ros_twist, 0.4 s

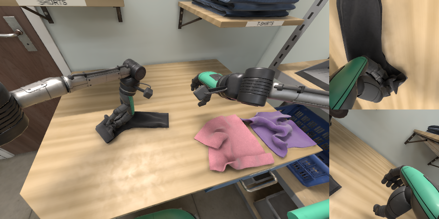R 488 -222 934, 31 1 -95, 95 3 31, 52, tips 15 13 124, 21 80 125, 4 80 125, -13 80 122, -28 83 110. L 487 105 837, -44 80 -41, -20 36 91, 10, tips 15 -35 124, 21 -60 126, 4 -58 125, -13 -59 121, -28 -61 109. Base. Head -12 36. Camera 169 -18 1233, 66 -17 -73, -20 -98 4

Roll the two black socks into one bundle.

right_twist: {linear: {x: 0.000, y: 0.000, z: 0.000}, angular: {x: 0.00, y: 0.00, z: 0.00}}
right_gripper: {position: 0.052}
right_thumb: {thumb_x: 0.000, thumb_y: 0.000, thumb_z: 0.000}
right_index: {index_x: 0.000, index_y: 0.000, index_z: 0.000}
right_middle: {middle_x: 0.000, middle_y: 0.000, middle_z: 0.000}
right_ring: {ring_x: 0.000, ring_y: 0.000, ring_z: 0.000}
right_little: {little_x: 0.000, little_y: 0.000, little_z: 0.000}
left_twist: {linear: {x: 0.026, y: -0.045, z: 0.006}, angular: {x: 0.00, y: 0.00, z: 0.00}}
left_gripper: {position: 0.031}
left_thumb: {thumb_x: 0.002, thumb_y: 0.010, thumb_z: -0.001}
left_index: {index_x: 0.001, index_y: -0.014, index_z: -0.001}
left_middle: {middle_x: 0.000, middle_y: -0.030, middle_z: -0.002}
left_ring: {ring_x: 0.000, ring_y: -0.012, ring_z: 0.000}
left_little: {little_x: 0.000, little_y: -0.017, little_z: 0.000}
cmd_vel: {linear: {x: 0.000, y: 0.000}, angular: {z: 0.000}}
head: {pan: 0.00, tilt: 0.00}
